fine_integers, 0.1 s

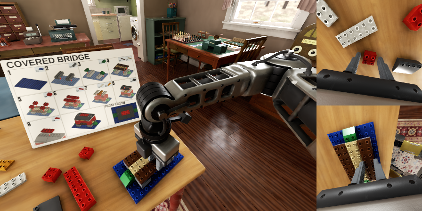R 313 -71 51, 0 1 -100, -90 -44 0, 25. L 281 480 23, 0 0 -100, -94 33 0, 46. Base. Camera 122 -24 405, 76 -22 -61, -28 -96 0
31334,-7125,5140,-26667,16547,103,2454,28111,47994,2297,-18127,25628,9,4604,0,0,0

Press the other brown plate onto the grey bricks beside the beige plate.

31383,-7189,4788,-26695,16579,142,44,28111,47958,2124,-18133,25621,6,4604,4,0,2
